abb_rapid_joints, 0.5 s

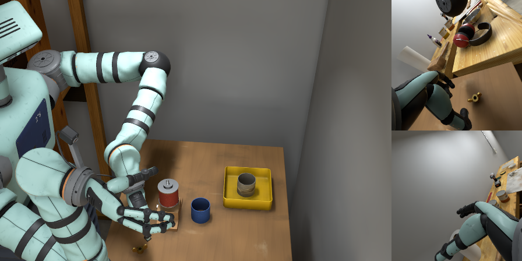R joints 60 24 28 135 63 -145 150, 475 -349 461, 92 38 -7, 37 -92 -13, 81, tips 13 -10 103, 18 89 104, 3 90 105. L joints 99 27 -96 114 64 -59 90, 365 -101 67, 0 1 -100, -60 80 1, 33, tips 13 -8 92, 13 -71 92, 5 -37 62. Torso joints 276. Base. Camera 578 -835 965, -7 79 -61, 100 9 -1
T_ROB_R: MoveAbsJ [60.1,24.5,28.3,134.7,63.4,-145.4,150.0], vmax, fine, tool0;
T_ROB_R: g_MoveTo 80.6;
T_ROB_R: Set_thumb [12.6,-10.3,103.3];
T_ROB_R: Set_index [17.8,89.0,104.3];
T_ROB_R: Set_middle [3.4,89.6,105.3];
T_ROB_L: MoveAbsJ [99.4,27.4,-95.8,114.1,64.2,-58.8,89.6], vmax, fine, tool0;
T_ROB_L: g_MoveTo 33.1;
T_ROB_L: Set_thumb [12.7,-7.9,92.0];
T_ROB_L: Set_index [12.5,-70.6,92.4];
T_ROB_L: Set_middle [5.3,-36.6,62.3];
Set_torso [276.1];
Set_base [0.0,0.0,0.0];

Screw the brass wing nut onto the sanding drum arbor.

T_ROB_R: MoveAbsJ [60.0,24.5,28.4,134.7,63.5,-145.3,150.0], vmax, fine, tool0;
T_ROB_L: MoveAbsJ [96.7,25.0,-96.5,111.4,61.0,-54.8,84.2], vmax, fine, tool0;
T_ROB_L: g_MoveTo 32.9;
T_ROB_L: Set_thumb [12.1,-7.1,91.9];
T_ROB_L: Set_index [12.5,-70.5,92.3];
T_ROB_L: Set_middle [5.3,-36.3,61.9];
Set_base [0.0,0.1,0.0];
